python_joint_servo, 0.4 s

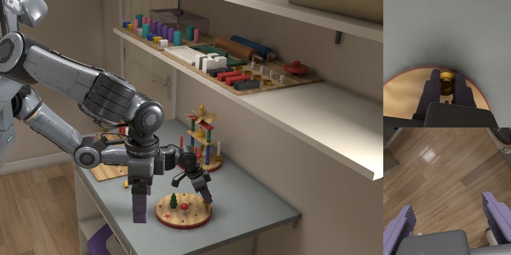R joints 141 -7 133 76 74 57 -147, 540 -374 503, 0 0 -100, 0 -100 0, 94. L joints 41 3 3 51 1 -66 0, 734 309 74, 43 5 -90, 9 -100 -2, 20. Torso joints 608. Base. Camera 617 -1176 1043, 3 91 -41, 100 -1 4
right.servo_j([2.468, -0.126, 2.314, 1.330, 1.284, 0.991, -2.570])
right.gripper.move(0.094)
left.servo_j([0.709, 0.061, 0.050, 0.885, 0.016, -1.149, -0.004])
left.gripper.move(0.020)
torso.move(0.608)
base.move(0.000, 0.000, 0.000)

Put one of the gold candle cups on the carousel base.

left.servo_j([0.716, 0.062, 0.045, 0.839, 0.018, -1.112, -0.003])
left.gripper.move(0.017)
